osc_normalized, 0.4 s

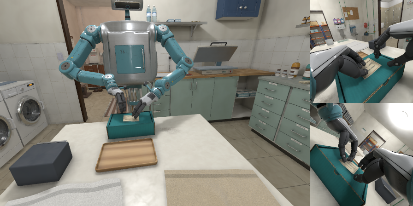R 477 -49 101, 47 17 -87, 82 29 50, 28, tips 15 25 125, 21 68 125, 4 68 126. L 507 16 84, 6 -62 -78, -93 24 -27, 13, tips 15 -33 125, 21 -60 125, 4 -63 126. Base. Camera 1154 36 384, -93 11 -35, 13 99 -2

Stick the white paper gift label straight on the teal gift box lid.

[-0.001, -0.011, -0.001, 0.000, 0.000, 0.000, 0.36, -0.004, -0.011, 0.000, 0.000, 0.016, 0.000, 0.003, 0.013, 0.003, -0.002, -0.001, 0.008, 0.000, 0.000, 0.000, 0.56, 0.000, 0.000, 0.000, 0.000, 0.000, 0.000, 0.002, 0.014, -0.012, 0.000, 0.000, 0.000]
